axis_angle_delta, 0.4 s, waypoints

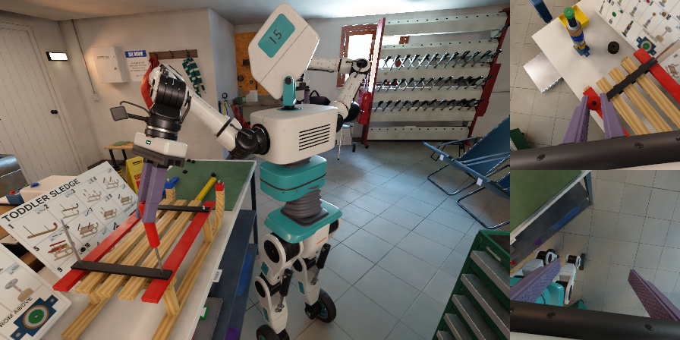R 320 -300 366, 0 0 -100, 0 -100 0, 128. L -134 612 328, -11 40 -91, 97 25 0, 20. Base. Camera -613 659 602, 75 -53 -40, -59 -81 -4

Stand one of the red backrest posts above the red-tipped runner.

right position: 0.0 0.0 0.0
left position: -0.1 -0.1 -6.4; rotation: -0.48 0.87 0.11 0.1; gripper: 0.0
base: 0.0 0.0 0.0
